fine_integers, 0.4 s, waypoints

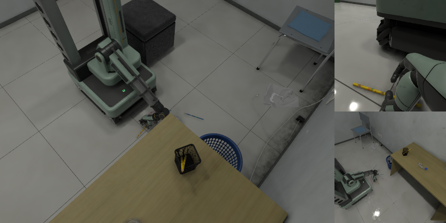R 441 -81 34, 8 -46 -88, -99 -17 0, 11, tips 18 29 106, 17 65 108, 6 44 74, -10 40 66. Camera 1054 -527 1624, -32 37 -87, 72 69 3
44101,-8126,3421,21212,-17910,5282,1073,1778,2877,10647,1746,6535,10782,581,4365,7383,-1013,4043,6575

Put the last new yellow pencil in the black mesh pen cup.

44202,-8037,-672,21176,-17962,5269,1066,1775,2881,10655,1731,6526,10780,573,4374,7402,-1010,4042,6584
